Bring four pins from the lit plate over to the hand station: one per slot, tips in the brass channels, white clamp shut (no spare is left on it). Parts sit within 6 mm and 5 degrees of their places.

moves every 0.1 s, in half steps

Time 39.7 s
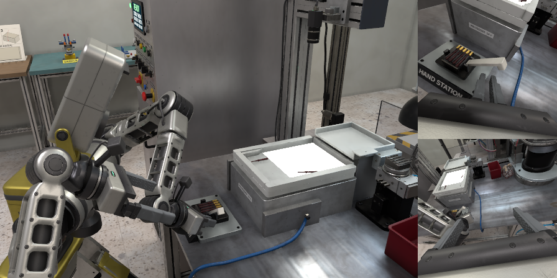C525 R474602399576556533540500408110e426627335 L498660459562559552564500423000e473588489

L527482528
L503462530
L486454541500502498500
L482460554e475452549
L480472562e467448546
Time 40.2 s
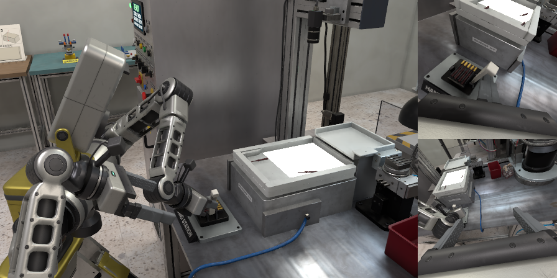C525 R474602399576556533540500408110e426627335 L499652469563559551563499423000e471580501

L479486568e477462548
L481504568e494482548
L482520562e502496538
L484532549e506504521
L488538538
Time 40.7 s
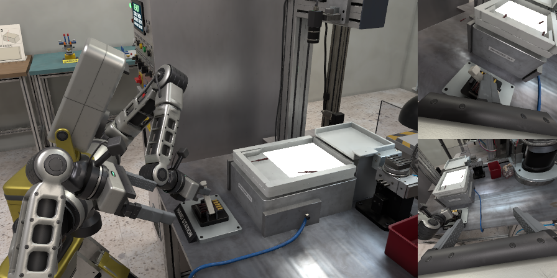C525 R474602399576556533540500408110e426627335 L494654486563559551563499423000e469575512

L492536526
L495530517
L495522509
L499516504
hold
